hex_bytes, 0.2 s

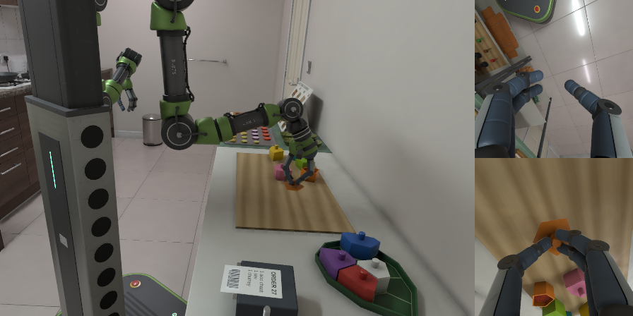R 219 428 974, -10 99 2, -96 -10 25, 5, tips 0 -11 145, 12 11 147, -12 11 147. L -508 341 1513, 9 99 -4, -88 10 46, 31, tips 0 25 145, 12 -24 146, -12 -24 146. Base. Camera 1353, 2 35 94, 100 -6 0

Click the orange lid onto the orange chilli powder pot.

57A7B672C8057AAB30FFF800800800800800800800800800800800800800800800C08800800800800800800800800800800800800
